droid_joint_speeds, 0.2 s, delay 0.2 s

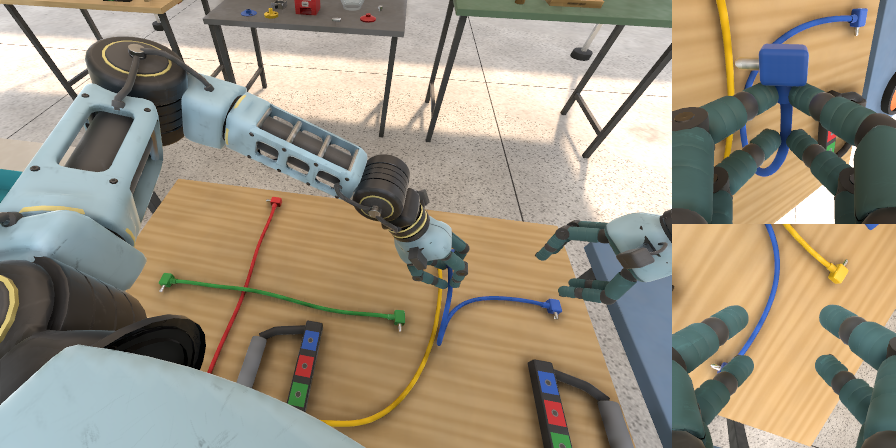R joints 79 50 -76 94 105 -80 -17, 497 -145 176, -6 44 -89, 54 77 35, 43, tips 19 -29 131, 19 29 131, -19 30 130, -19 -29 131. L joints 99 42 -115 118 -97 33 4, 436 2 125, 19 -58 -79, 22 -76 61, 4, tips 19 9 130, 19 -10 130, -19 -10 132, -19 10 132. Torso joints 714. Base. Camera 119 38 587, 53 31 -79, 51 -86 0

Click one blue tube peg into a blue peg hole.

[-0.14, -0.12, 0.16, -0.27, 0.21, -0.01, -0.82, 0.62, 0.000, 0.000, 0.000, 0.000, 0.000, 0.000, 0.000, 0.000, 0.000, 0.000, 0.000, 0.000, -0.47, -0.36, 0.52, -0.69, 0.74, 0.48, -1.29, 1.00, 0.000, 0.000, 0.000, 0.000, 0.000, 0.000, 0.000, 0.000, 0.000, 0.000, 0.000, 0.000, 0.000, 0.000, 0.000, 0.00]
